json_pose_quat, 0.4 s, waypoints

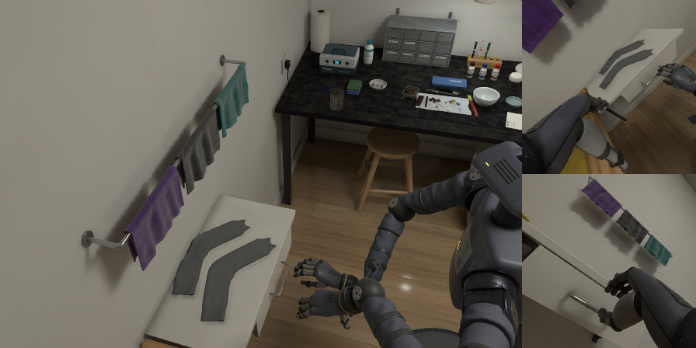R 581 5 86, 87 2 -50, 50 1 87, 33, tips 16 26 123, 21 72 125, 4 75 125, -12 76 122, -27 78 109. L 440 260 328, 0 0 -100, -99 16 0, 96, tips 15 12 123, 21 -106 124, 4 -106 125, -13 -107 122, -28 -104 102. Base. Camera 321 918 1458, 28 -68 -68, -94 -33 -6
{"right": {"position": [0.581, 0.005, 0.086], "rotation": [0.350, 0.607, 0.617, 0.357], "gripper": 0.033, "thumb": [0.016, 0.026, 0.123], "index": [0.021, 0.072, 0.125], "middle": [0.004, 0.075, 0.125], "ring": [-0.012, 0.076, 0.122], "little": [-0.027, 0.078, 0.109]}, "left": {"position": [0.440, 0.260, 0.328], "rotation": [0.000, -0.646, 0.763, 0.000], "gripper": 0.096, "thumb": [0.015, 0.012, 0.123], "index": [0.021, -0.106, 0.124], "middle": [0.004, -0.106, 0.125], "ring": [-0.013, -0.107, 0.122], "little": [-0.028, -0.104, 0.102]}, "base": [0.000, 0.000, 0.000]}

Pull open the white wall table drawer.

{"right": {"position": [0.610, 0.007, 0.065], "rotation": [0.360, 0.601, 0.612, 0.367], "gripper": 0.032, "thumb": [0.015, 0.023, 0.124], "index": [0.021, 0.070, 0.126], "middle": [0.004, 0.070, 0.125], "ring": [-0.012, 0.070, 0.122], "little": [-0.027, 0.073, 0.109]}}
